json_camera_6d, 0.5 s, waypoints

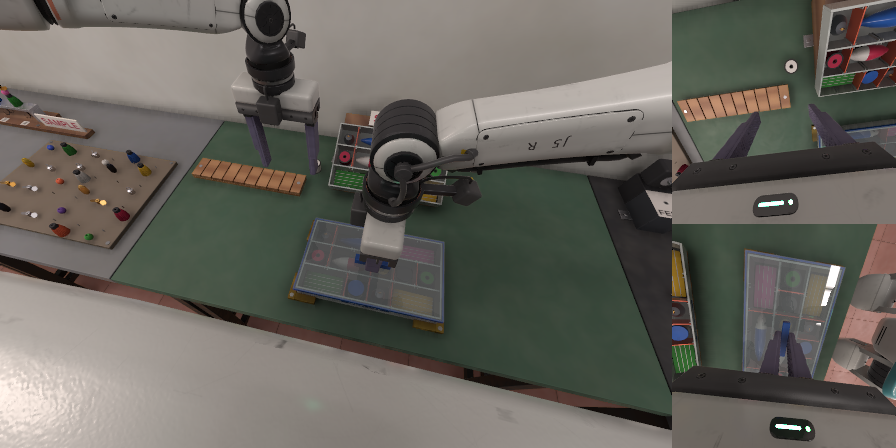R 66 64 474, 0 55 83, -22 81 -54, 12. L -95 -126 550, 0 55 84, 97 19 -12, 90. Base. Camera 483, 0 -55 -84
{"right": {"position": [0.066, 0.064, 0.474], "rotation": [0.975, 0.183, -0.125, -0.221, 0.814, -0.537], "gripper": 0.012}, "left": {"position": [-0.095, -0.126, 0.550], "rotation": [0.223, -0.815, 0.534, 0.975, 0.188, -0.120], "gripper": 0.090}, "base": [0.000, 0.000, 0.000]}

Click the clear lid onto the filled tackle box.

{"right": {"position": [0.066, 0.063, 0.472], "rotation": [0.976, 0.181, -0.124, -0.220, 0.815, -0.536], "gripper": 0.000}, "left": {"position": [-0.095, -0.126, 0.550], "rotation": [0.223, -0.816, 0.533, 0.975, 0.189, -0.119], "gripper": 0.090}, "base": [0.000, 0.000, 0.000]}
